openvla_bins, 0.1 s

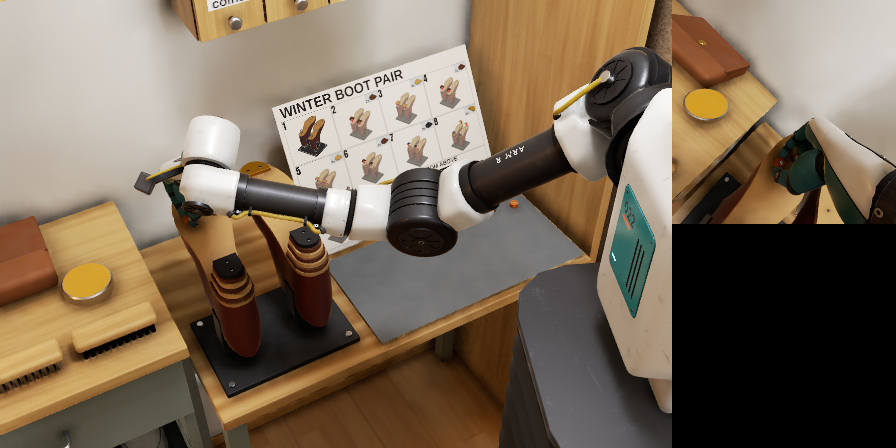R -240 -15 1390, 5 73 68, -61 -52 60, 6, tips 15 32 124, 16 61 125, 7 44 68, -10 41 60, -22 41 54. Base. Camera 1912, -4 -73 -68

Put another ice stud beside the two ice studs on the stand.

128 126 127 128 128 128 15 128 128 128 128 128 128 128 128 128 128 128 128 128 128 128 128 128 128
